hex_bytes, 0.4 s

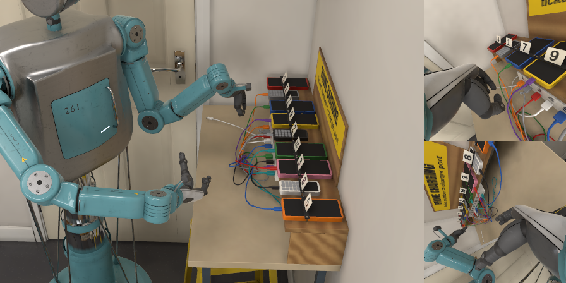R -45 871 1151, 7 -21 98, 58 80 13, 96, tips 15 -12 123, 21 106 124, 4 106 125. L 114 911 1526, 29 96 -5, -18 0 -98, 6, tips 18 -32 106, 18 -62 108, 6 -43 74. Base. Camera 1072, 0 56 83, 100 0 0

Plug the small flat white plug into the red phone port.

8008008008008008000008008008008008008008008008004CF4E38CE7D17128BAF06800800800800800800800800800800800800
